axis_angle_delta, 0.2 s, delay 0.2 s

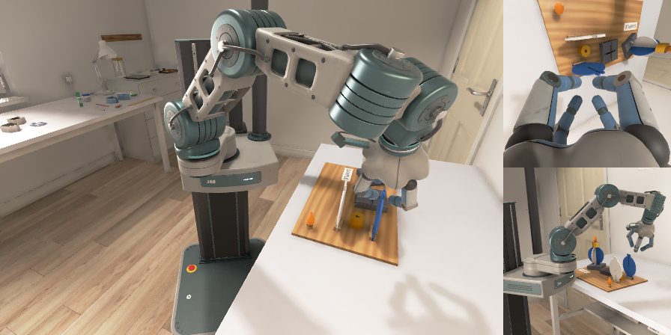R 423 356 204, -43 33 -84, -2 93 37, 34, tips 0 -27 158, 26 0 157, 0 26 157, -26 0 157. Base. Camera 846 27 503, -88 10 -47, 12 99 -1

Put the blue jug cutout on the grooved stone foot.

position: -1.8 2.1 -0.8; rotation: 0.06 -0.16 0.98 6.3; gripper: 3.4; thumb: 0.0 0.0 0.0; index: 0.0 0.0 0.1; middle: 0.0 0.0 0.1; ring: 0.0 0.0 0.1
base: 0.0 0.0 0.0
